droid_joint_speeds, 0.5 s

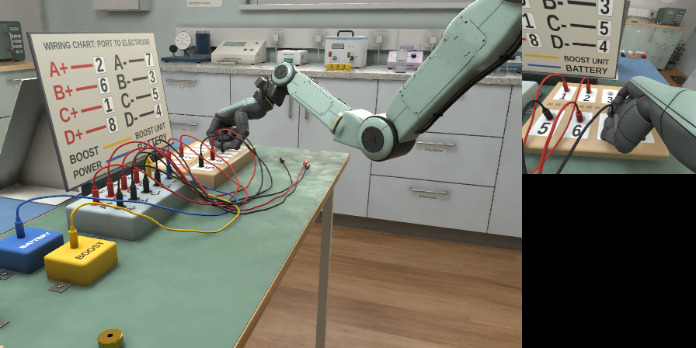R joints 32 32 81 34 -81 -2, 723 -209 770, 13 48 -87, 97 -25 0, 0, tips 22 43 128, 24 69 131, 8 53 79, -13 50 71. Torso joints 463. Base. Camera 236 881 1084, 31 -90 -30, -95 -33 1

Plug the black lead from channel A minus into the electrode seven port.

[0.00, -0.02, -0.04, 0.01, 0.04, -0.03, 1.00, 0.000, 0.000, 0.000, 0.000, 0.000, 0.000, 0.000, 0.002, -0.004, 0.000, 0.003, -0.005, 0.000, 0.000, 0.000, 0.000]
